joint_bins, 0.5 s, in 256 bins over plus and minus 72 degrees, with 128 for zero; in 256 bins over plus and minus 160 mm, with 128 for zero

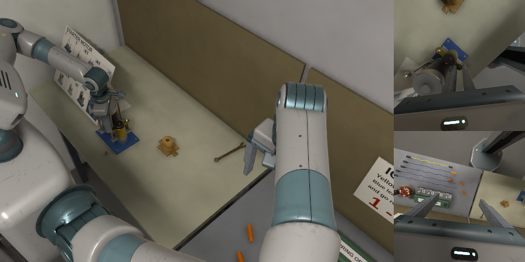R joints -6 122 26 114 -54 91 -146, 424 -428 537, 0 0 -100, 0 100 0, 128. L joints 84 62 -109 128 72 -73 -155, 440 316 130, 0 0 -100, -70 -72 0, 17. Torso joints 881. Base. Camera 11 -585 1202, 47 45 -76, 69 -72 1

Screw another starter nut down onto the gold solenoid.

128 128 128 128 128 128 128 255 122 129 136 128 128 125 224 33 129 128 128 128
